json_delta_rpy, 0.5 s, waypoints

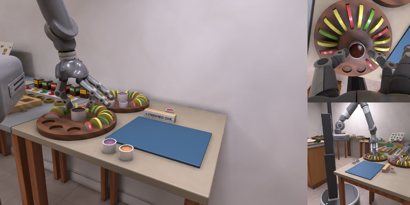R 453 -216 84, 9 -16 -98, -43 -90 11, 55, tips 0 -40 176, 30 124 157, 0 38 178, -30 124 157. Base. Camera -326 -196 333, 88 -38 -29, -38 -92 7

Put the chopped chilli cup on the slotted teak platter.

{"arm": {"position": {"x": -4.2, "y": -194.8, "z": 17.0}, "rotation": {"roll": 2.9, "pitch": 3.0, "yaw": -8.6}, "grip": 0.33, "thumb": {"thumb_x": 0.0, "thumb_y": 2.4, "thumb_z": -0.7}, "index": {"index_x": 0.0, "index_y": 0.7, "index_z": -0.8}, "middle": {"middle_x": 0.0, "middle_y": -2.1, "middle_z": -0.1}, "ring": {"ring_x": 0.0, "ring_y": 0.8, "ring_z": -0.9}}}
